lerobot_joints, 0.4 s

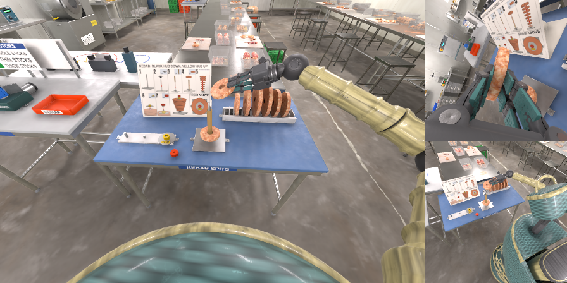R joints 82 48 108 105 121 45 41, 767 -10 988, 14 90 -41, 16 -43 -89, 20. Torso joints 466. Base. Head 6 47. Camera 130 8 1315, 68 7 -73, 11 -99 0
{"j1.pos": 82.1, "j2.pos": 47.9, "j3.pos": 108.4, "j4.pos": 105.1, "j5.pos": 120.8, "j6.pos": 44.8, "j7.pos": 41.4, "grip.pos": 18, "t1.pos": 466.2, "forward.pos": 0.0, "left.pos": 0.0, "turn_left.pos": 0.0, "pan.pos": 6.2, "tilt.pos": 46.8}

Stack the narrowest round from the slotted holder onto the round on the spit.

{"j1.pos": 71.2, "j2.pos": 48.0, "j3.pos": 114.1, "j4.pos": 110.7, "j5.pos": 130.9, "j6.pos": 34.4, "j7.pos": 37.7, "grip.pos": 0, "t1.pos": 465.9, "forward.pos": 0.0, "left.pos": 0.0, "turn_left.pos": 0.0, "pan.pos": 6.2, "tilt.pos": 46.8}
